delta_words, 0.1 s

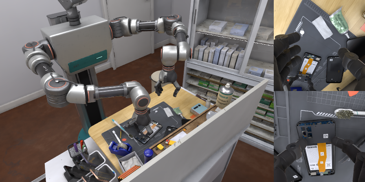R -20 753 641, -1 100 0, -73 -1 69, 41, tips 0 -31 145, 23 93 138, 0 28 146, -23 93 138. L 127 643 821, 0 100 0, 90 0 -43, 64, tips 0 42 145, 23 -40 147, 0 -40 147, -23 -40 147. Base. Camera 792, -4 60 80, 100 6 0

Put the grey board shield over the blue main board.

R down 3 away 1 tipaway 1 close 15t500503500i500500500m500496500r500500500 L right 0 open 1t500499500i500499500m500499500r500499500 B500500500
